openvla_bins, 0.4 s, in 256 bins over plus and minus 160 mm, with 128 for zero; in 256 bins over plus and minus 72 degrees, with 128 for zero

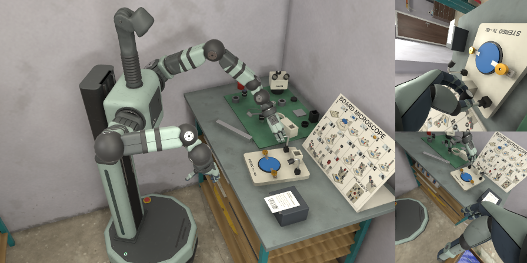R 8 159 1302, -43 59 69, 84 -3 55, 81, tips 13 -10 103, 18 89 104, 3 90 105, -11 90 102. L 365 27 1664, 46 62 63, -18 -63 75, 16, tips 11 -24 104, 19 -53 105, 5 -54 105, -8 -37 47. Base. Camera 1209, -4 -77 -64

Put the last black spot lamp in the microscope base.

128 128 128 128 128 128 255 128 128 128 128 128 128 128 128 128 128 128 128 127 133 132 128 128 128 5 128 128 128 128 128 128 128 128 128 128 128 128 128 128 128
